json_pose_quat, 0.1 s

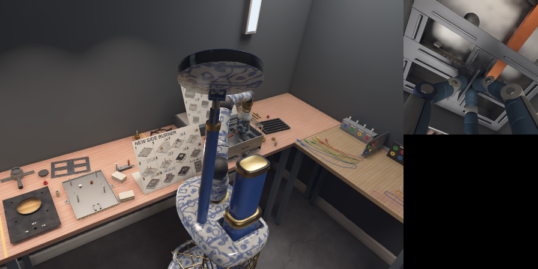R 387 -456 104, -4 1 -100, 100 2 -4, 7, tips 0 -14 147, 8 6 146, -8 6 147. Base. Camera -820 757 1202, 67 -49 -57, -54 -84 8
{"arm": {"position": [0.387, -0.456, 0.104], "rotation": [0.018, -0.701, -0.713, 0.008], "gripper": 0.007, "thumb": [0.000, -0.014, 0.147], "index": [0.008, 0.006, 0.146], "middle": [-0.008, 0.006, 0.147]}, "base": [0.000, 0.000, 0.000]}

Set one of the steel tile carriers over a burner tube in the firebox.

{"arm": {"position": [0.387, -0.456, 0.103], "gripper": 0.017, "thumb": [0.000, -0.018, 0.147], "index": [0.014, 0.009, 0.146], "middle": [-0.013, 0.008, 0.147]}}
